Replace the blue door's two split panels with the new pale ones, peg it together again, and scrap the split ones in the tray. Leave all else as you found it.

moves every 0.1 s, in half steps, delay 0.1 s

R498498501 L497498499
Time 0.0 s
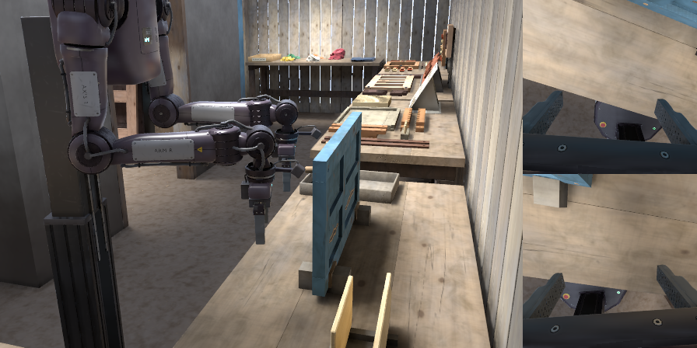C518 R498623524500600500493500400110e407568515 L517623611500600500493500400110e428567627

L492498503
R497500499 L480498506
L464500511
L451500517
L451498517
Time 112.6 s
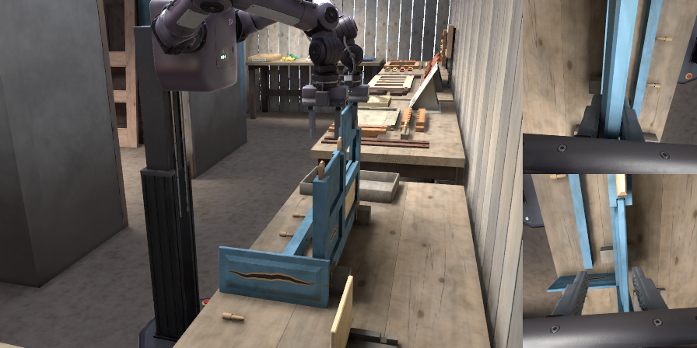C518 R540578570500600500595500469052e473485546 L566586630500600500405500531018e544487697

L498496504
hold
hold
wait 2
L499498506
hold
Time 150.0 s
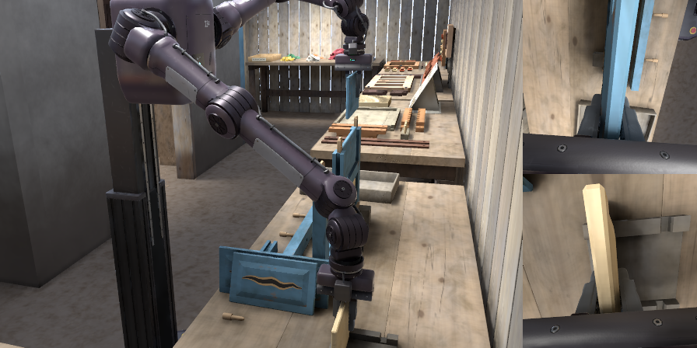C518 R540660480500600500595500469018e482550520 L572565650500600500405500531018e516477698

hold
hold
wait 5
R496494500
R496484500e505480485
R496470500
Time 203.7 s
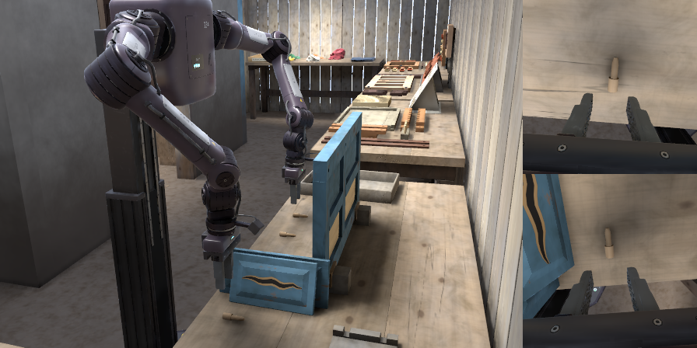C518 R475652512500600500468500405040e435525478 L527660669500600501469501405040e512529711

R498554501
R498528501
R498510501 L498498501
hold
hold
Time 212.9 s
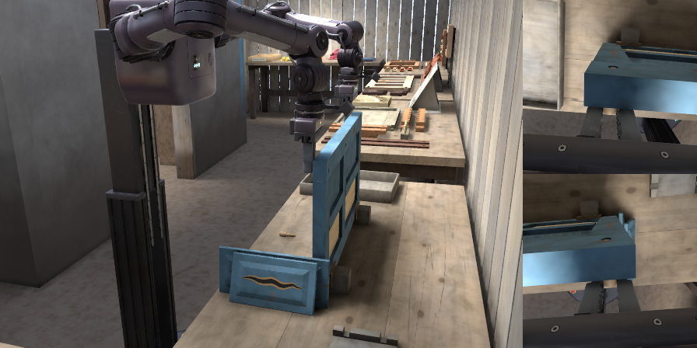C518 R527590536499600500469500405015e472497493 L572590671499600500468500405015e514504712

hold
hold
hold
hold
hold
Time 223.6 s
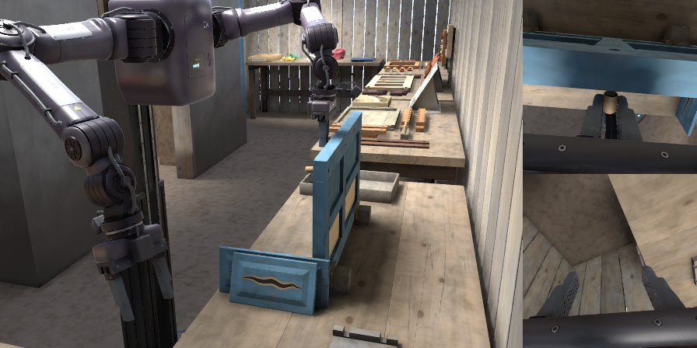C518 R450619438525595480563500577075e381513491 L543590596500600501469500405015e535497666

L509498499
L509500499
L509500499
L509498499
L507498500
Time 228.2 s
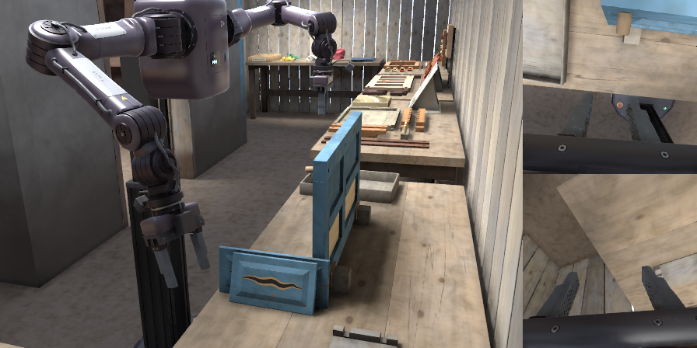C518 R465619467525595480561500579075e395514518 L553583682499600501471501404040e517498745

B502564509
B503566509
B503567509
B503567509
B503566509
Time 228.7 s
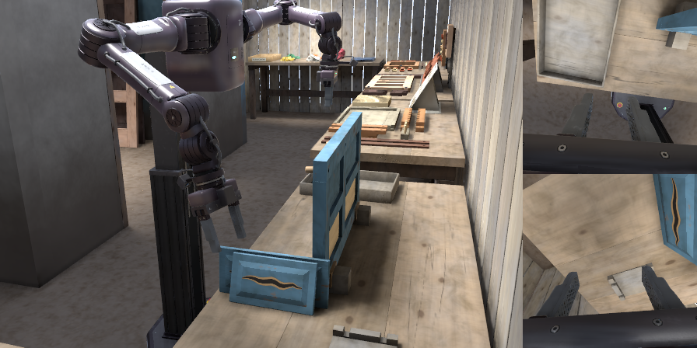C518 R482618502526595481559500581075e410514551 L563583721499600501474500403040e525498781

B503564508
B502561508
B502557508
L496498500 B503552507
B503547506
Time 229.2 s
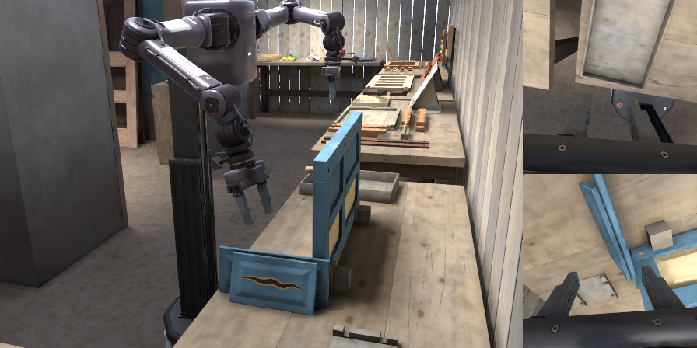C518 R498618537527595482556500583075e424514583 L571583758499600500477500403040e532498817

B502541505
B501535505
B501528504
B501520503
B501512501
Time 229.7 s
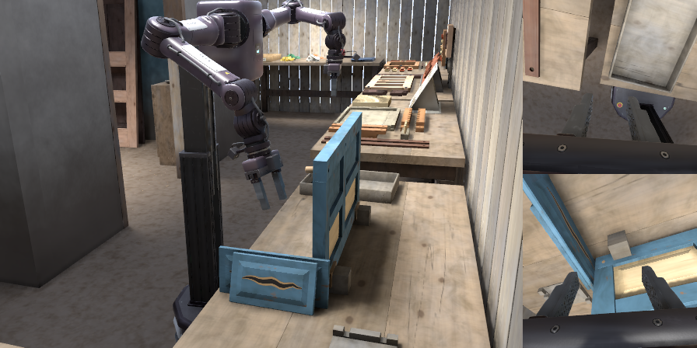C518 R507618558527595482554500584075e433514603 L576583781499600500479500402040e535498839

B500505501
hold
hold
hold
hold
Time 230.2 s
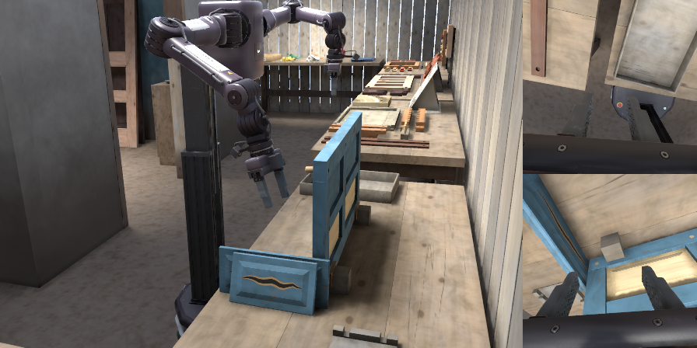C518 R508619561527595483554500584075e434514606 L576583784499600501480501402040e536498842

hold
R497500492498496501500
R490504473497494502500
R484510449494488502500
R479516426494482502500
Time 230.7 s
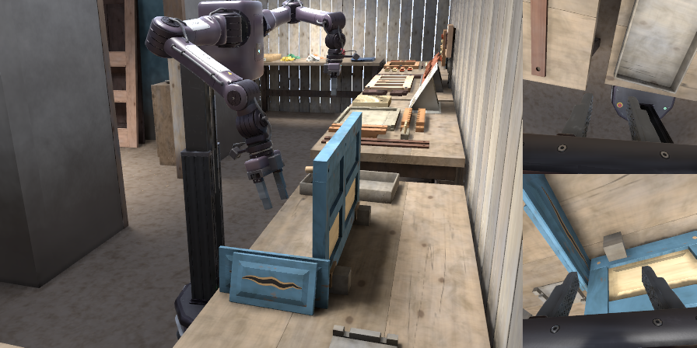C518 R508619559527595483552501585075e435514605 L576583784499600501480500402040e536498842

R475520412492478503500
R475524409490476504500
R483534425492480503500
R490546447494488502500
R498562471494494502500
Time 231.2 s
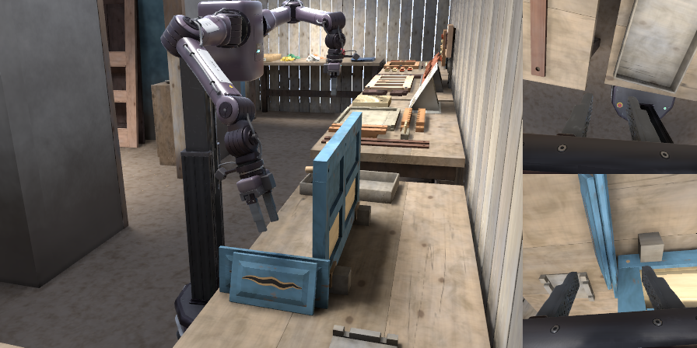C518 R502627536528594482534508594075e449514599 L576583784499600501480501402040e536498842

R504574488e590534488
R506576498e578552496
R503574505500500500500e555566505
R500568504
R498560504
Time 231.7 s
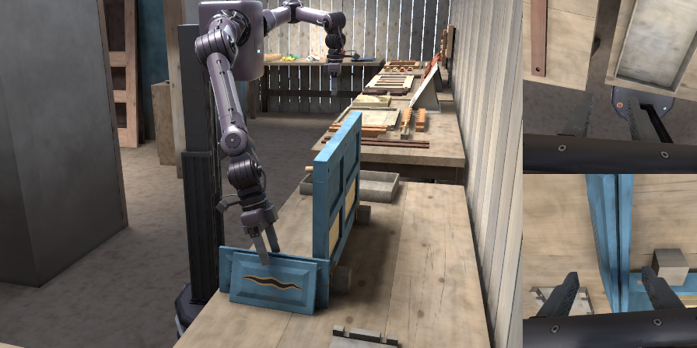C518 R503644531528594481531510595075e470524597 L576583784499600501480500402040e536498843

R498546504
R497530502
R497514502
hold
hold
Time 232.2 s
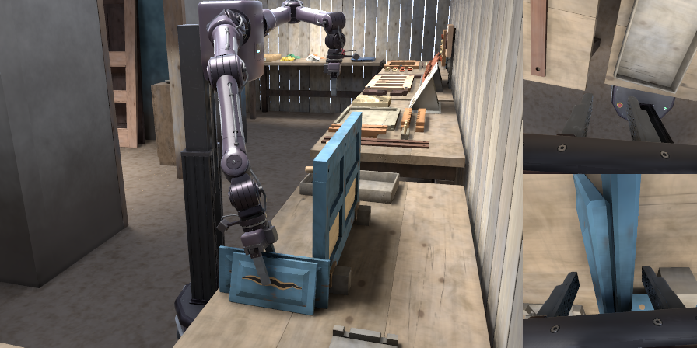C518 R503658531528594481531510595075e475538601 L576583784499600501480500402040e536498843

R498496501500500500460
R498498501500500500460
R499498503500500500460
hold
R498496501500500500460
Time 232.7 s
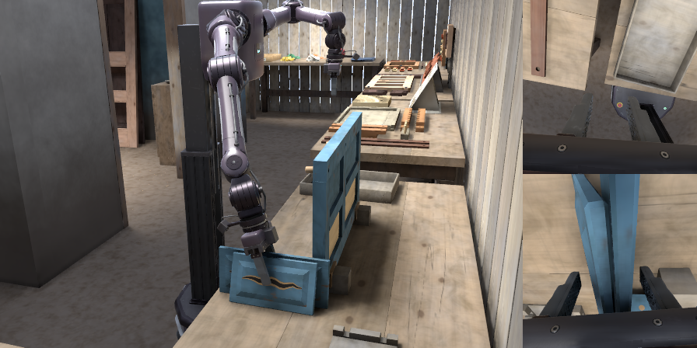C518 R503658532528594481531510595063e475538601 L576583784499600501480501402040e536498842

R498496501500500500460
R500498504500500500460
R503500508502500499460
hold
hold
hold
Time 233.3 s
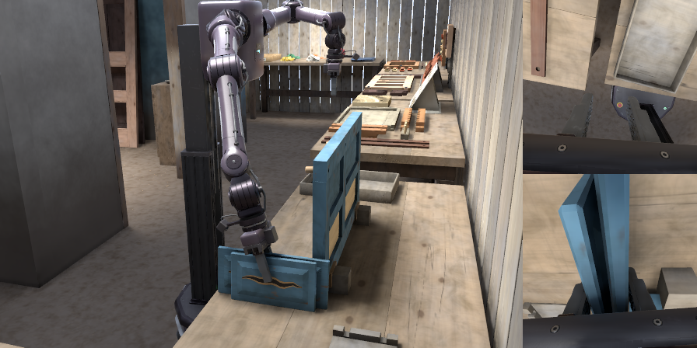C518 R503657531527594479531511594036e475538601 L576583784499600501480500402040e536498842

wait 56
R502498506
R499488503503500498500
R499476498506500498500
R493454485505500497500
R489442483505504497500
R486446490505514497500
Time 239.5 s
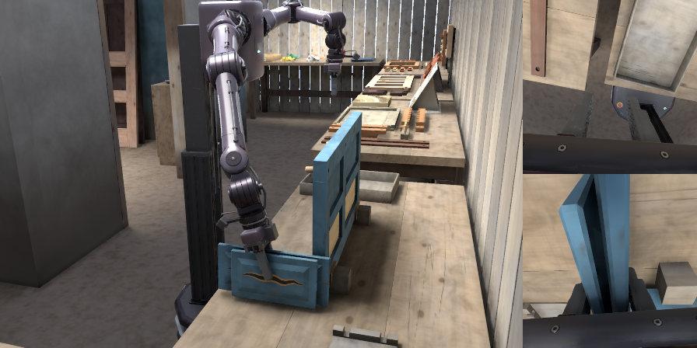C518 R503654530528594483531507595036e474535600 L576583784499600501480501402040e535498843

R486456500505526497500
R479462508502544496500
R476464515501558497500
R473466522502562496500
R476466525502564496500
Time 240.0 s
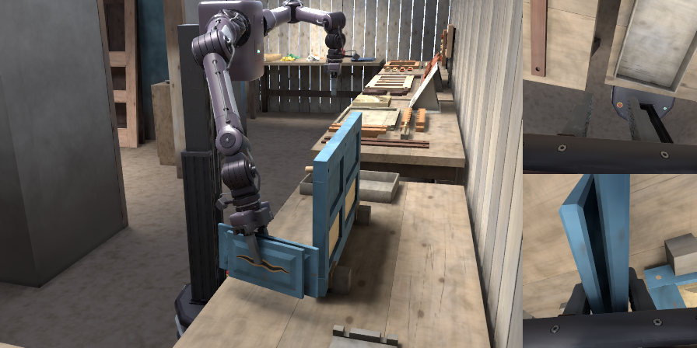C518 R499644529526594479556503583036e465521597 L576583784499600501480501402040e535498843

R484468534503562498500
R500472548502556499500
R517478567501552497500
R534482583501546497500
R545484597502542499500
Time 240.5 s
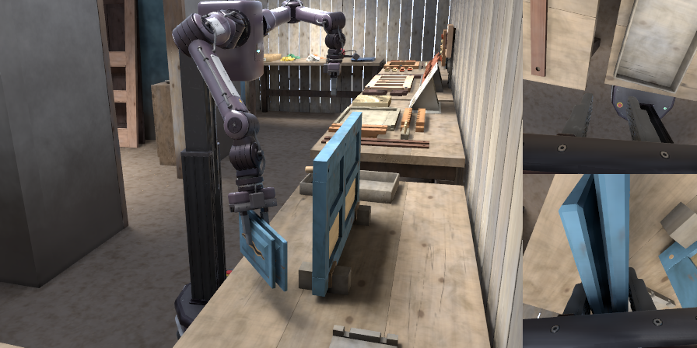C518 R496636540510594469594500533036e455512598 L576583784499600501480501402040e536498843

R552488607500538500500
R553490613500530500500
R551492614500524500500
R545494616502518499500
R542496618502510499500
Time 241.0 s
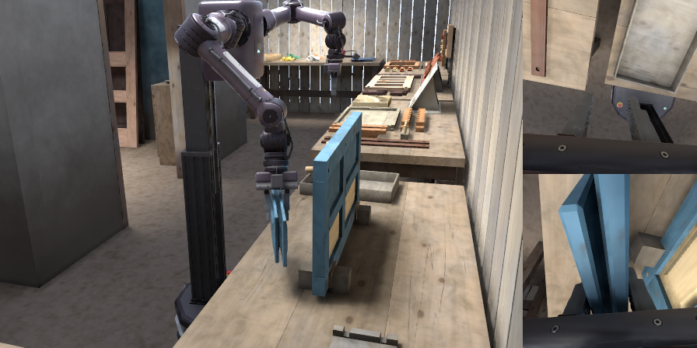C518 R508634566500594467600500502036e458513597 L576583784499600501480501402040e536498842

R537496618500504500500
R537496618
R536496619e568526499
R536496619e582526502
R537496618
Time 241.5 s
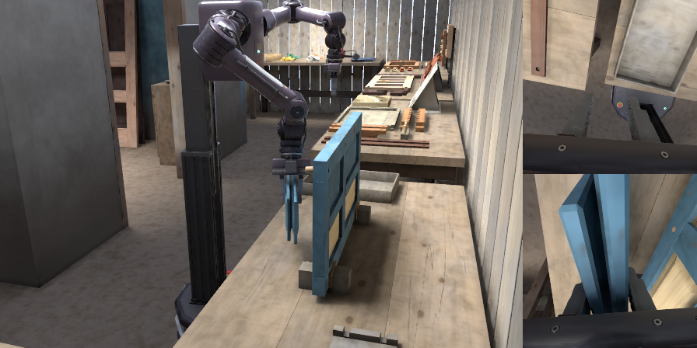C518 R520634601498594467600500495036e471519596 L576583784499600501480501402040e536498842

R534498621
R537496621
R536496619e612538542
R536496619e627520559
R536496619e635502575
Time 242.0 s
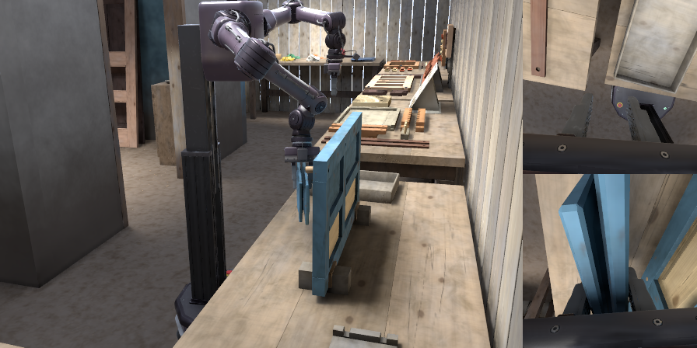C518 R531634634498595467600500495036e498530603 L576583784499600501480501402040e536498843

R536496619501498497500e635484592
R536496619502492496500e622474602
R536494619502484492500e604472607
R533492619504476488500e577486605
R532492622505464482500e554500592
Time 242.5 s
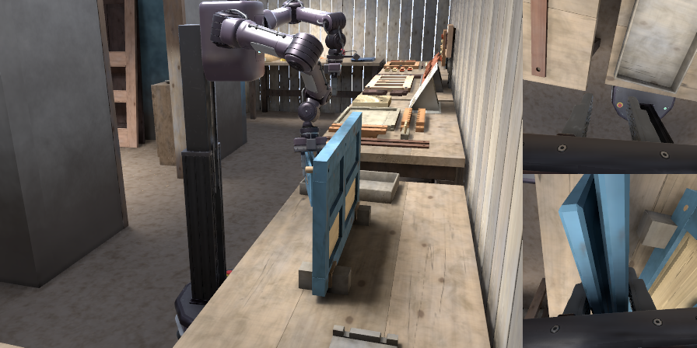C518 R541634663502595468600498499036e532527629 L576583784499600501480500402040e535498843

R533494623508456479500e538510585
R532494624508450476500e529510579
R533494623511446472500e518512562
R543500620514448470500
R552508611518452469500
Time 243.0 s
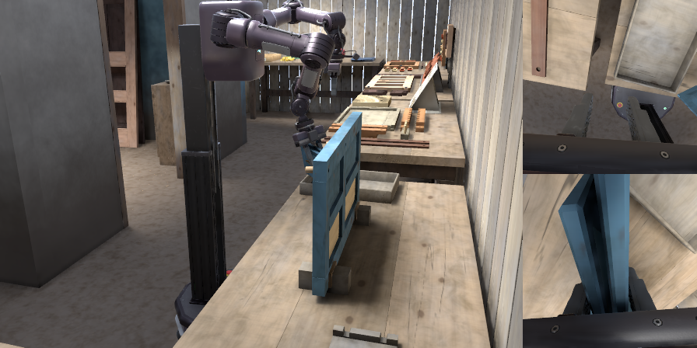C518 R551633701534592483588476541036e542529652 L576583784499600500480500402040e535498843

R558518596522460472500e502502506
R565522580526468474500
R570526569529472475500
R574526567531472473500
R575528569531472473500e496534531
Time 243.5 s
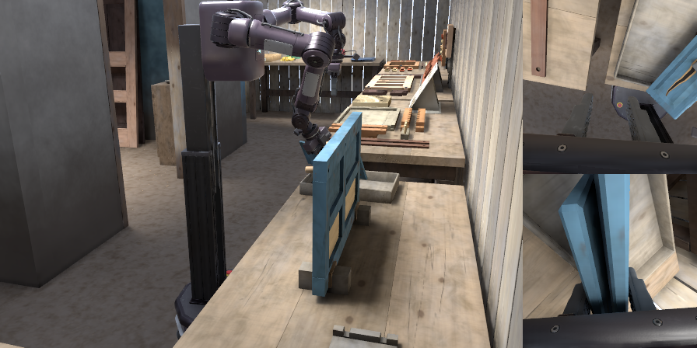C518 R566639725555582514561448560036e544528659 L576583784499600501480500402040e536498842

R579528573532472472500e475584502
R574530564532474472500e461604501
R555530541524480478500e461590513
R531532523515488486500e462574519
R515536512509496492500e461566518
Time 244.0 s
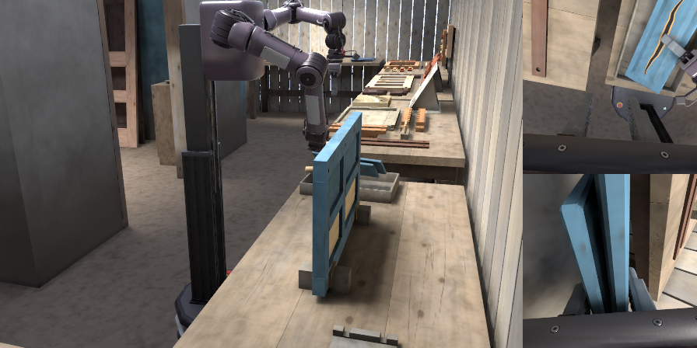C518 R588650745563558552529420553036e538546665 L576583784499600500480500402040e536498843

R505538504504500495500e462558515
R501534497e463550509
R500524493e470536505
R497510492
R497502495500500500500
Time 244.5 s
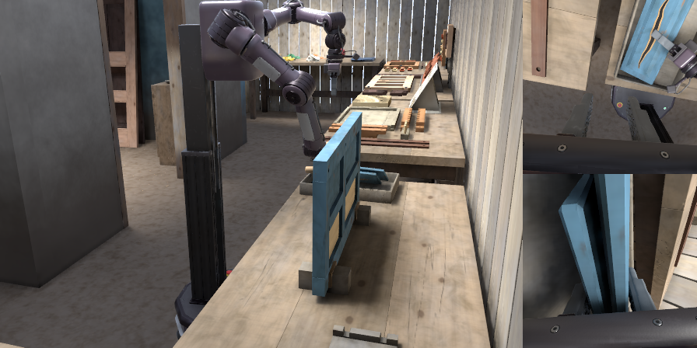C518 R590660748564553556525417550036e529560669 L576583785499600500480500402040e536498842

hold
hold
hold
hold
hold
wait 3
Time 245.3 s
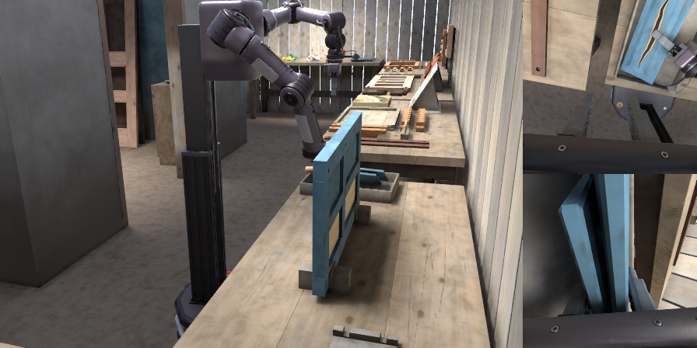C518 R590660748564552557524416549036e528561669 L576583784499600500480500402040e536498842

hold
R498502497498500501522
hold
hold
hold
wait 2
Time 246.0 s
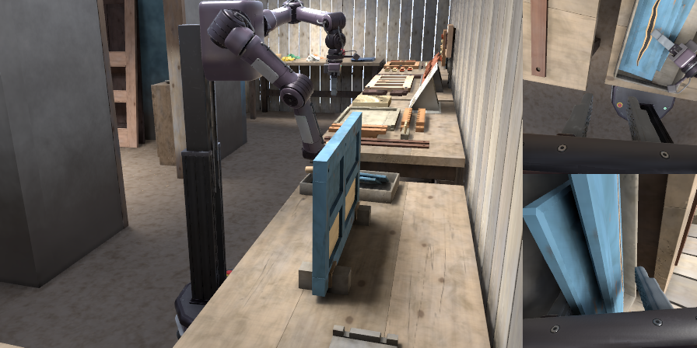C518 R590661747564552556524417550058e528561669 L576583784499600500480500402040e536498842

R497496499500500500520
hold
R497496499
hold
R495496496
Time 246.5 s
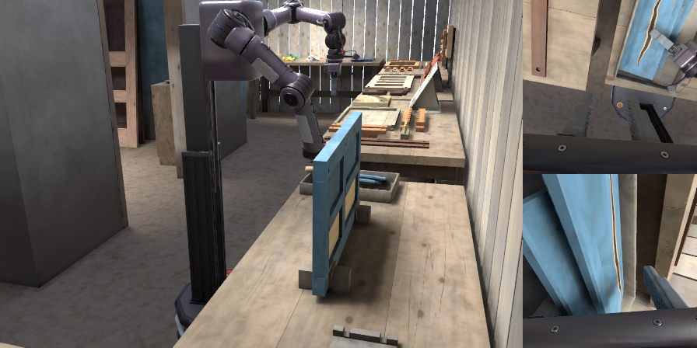C518 R590661747564552556525417550079e528561669 L576583784499600500480500402040e536498842

R488492489
R483486480e505492466
R475478471e503492448
R467476464e498490442
R465474463e493488440
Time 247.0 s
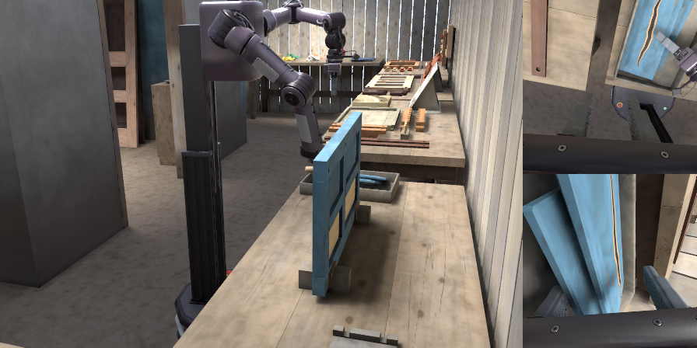C518 R588659744564553556525417550079e529560662 L576583785499600500480500402040e536498842

R465472468498500501481e491488442
R463470471494500502500e492486443
R458462479489500505500e491482442
R447448491479500511500e486478438
R435432499472500516500e487476442
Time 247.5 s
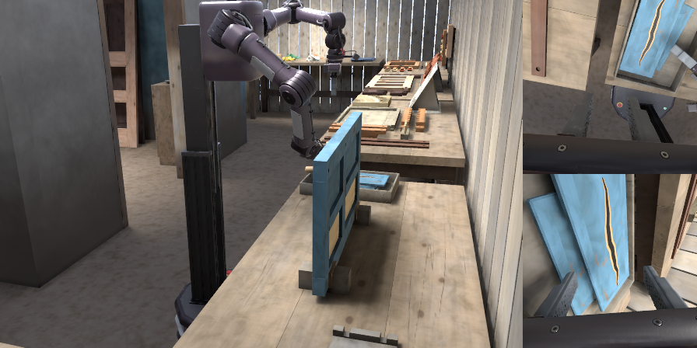C518 R577650735563557553526420554078e527556645 L576583784499600500480500402040e535498843

R427424501466500517500e498472459
R427424501464500518500
R435432501467500516500
R448446500474500512500
R465466496484500508500
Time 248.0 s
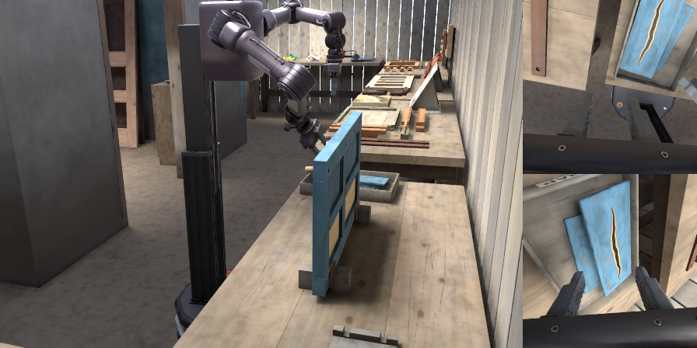C518 R559630736553578533537444574060e525551635 L576583784499600500480500402040e535498843

R481482496492500505500
R491494496
R494498499498500501500
hold
hold
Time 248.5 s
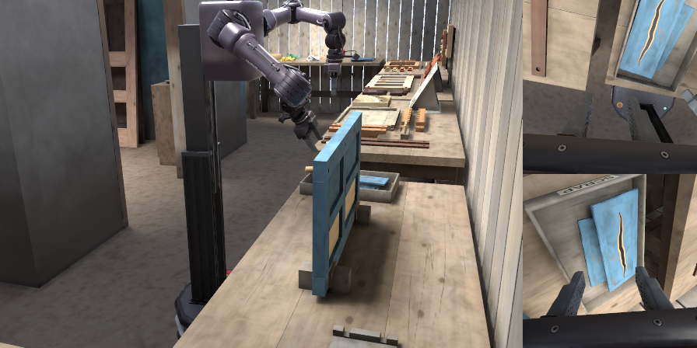C518 R554625735549583526539452579060e522555636 L576583784499600500480500402040e536498842

hold
hold
hold
hold
hold
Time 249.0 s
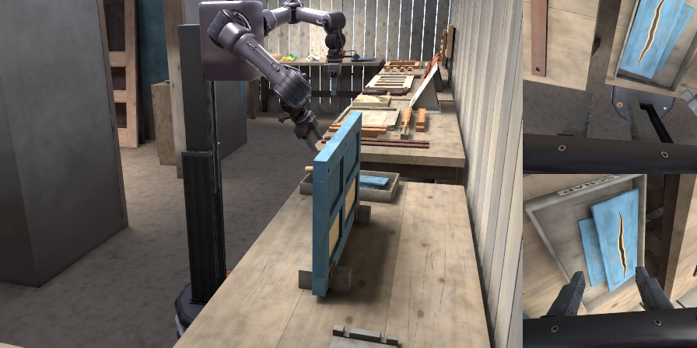C518 R554625735549583526539452579060e522555636 L576583784499600500480500402040e536498842

hold
hold
hold
hold
hold
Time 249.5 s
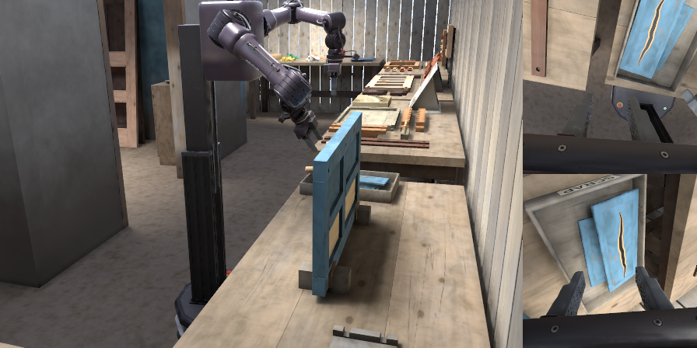C518 R554625735549583526539452579060e522555636 L576583784499600500480500402040e536498842

done
